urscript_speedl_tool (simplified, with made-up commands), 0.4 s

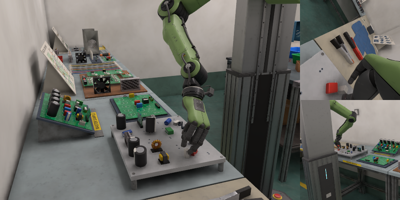R 101 378 679, -39 91 -12, 31 1 -95, 14, tips 15 26 124, 15 67 125, 6 43 75, -10 40 66. Base. Camera 414, -1 33 94, 100 2 0

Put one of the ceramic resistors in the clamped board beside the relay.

speedl(in_tool([0.005, -0.003, 0.010, -0.02, 0.01, -0.01]), a=5)
rq_move(217)
set_thumb([0.000, 0.000, 0.000])
set_index([0.000, 0.000, 0.000])
set_middle([0.000, 0.000, 0.000])
set_ring([0.000, 0.000, 0.000])
set_base([0.000, 0.000, 0.000])
